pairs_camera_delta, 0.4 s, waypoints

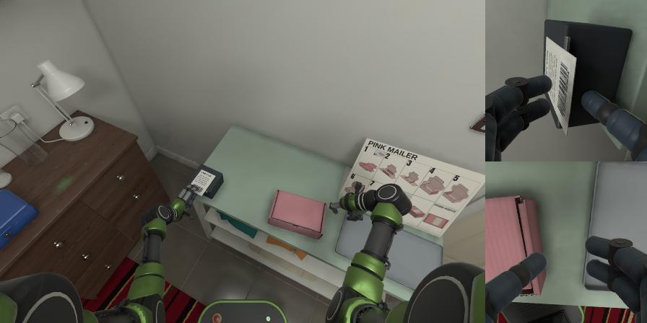R 383 197 896, 5 46 89, 95 25 -19, 34, tips 0 -26 145, 12 25 146, -12 25 147. L -209 132 1019, 45 -52 73, -14 77 63, 26, tips 0 22 145, 12 -21 146, -12 -21 147. Base. Head 0 54. Camera 987, -1 -57 -82

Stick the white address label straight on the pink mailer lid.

R: position x=+0 y=+0 z=+0 grip=+1 thumb thumb_x=+0 thumb_y=+0 thumb_z=+0 index index_x=+0 index_y=+0 index_z=+0 middle middle_x=+0 middle_y=+0 middle_z=+0 | L: position x=-2 y=+0 z=+0 grip=+1 thumb thumb_x=+0 thumb_y=+0 thumb_z=+0 index index_x=+0 index_y=+0 index_z=+0 middle middle_x=+0 middle_y=+0 middle_z=+0 | base forward=+0 left=+0 turn_left=+0.0
